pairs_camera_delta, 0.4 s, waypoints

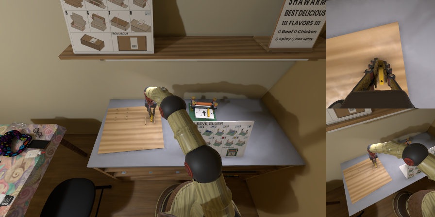R -99 48 1100, -1 60 80, 100 7 -5, 13. Base. Camera 931, 0 -61 -79

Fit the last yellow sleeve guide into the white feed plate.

position x=+7 y=-38 z=-50 grip=-13 | base forward=+0 left=+0 turn_left=+0.0
